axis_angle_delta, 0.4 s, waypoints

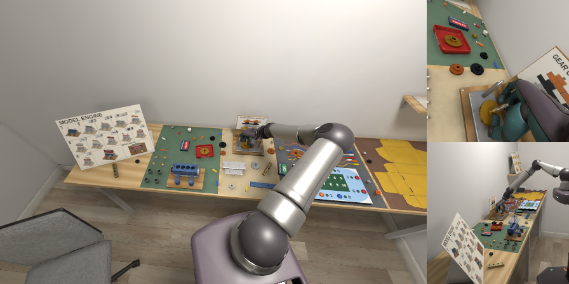R 601 -231 53, 2 1 -100, 90 44 3, 14, tips 17 26 106, 17 68 108, 6 43 74, -10 42 64, -22 40 58. Base. Camera 16 132 879, 61 -16 -78, -25 -97 0

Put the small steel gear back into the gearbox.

position: -2.0 1.4 6.5; rotation: 0.57 0.79 -0.21 0.1; gripper: 1.0; thumb: 0.0 0.3 -0.2; index: 0.1 -0.3 -0.1; middle: 0.0 0.0 0.0; ring: 0.0 -0.2 0.2; little: 0.0 0.0 0.2
base: 0.0 0.0 0.0
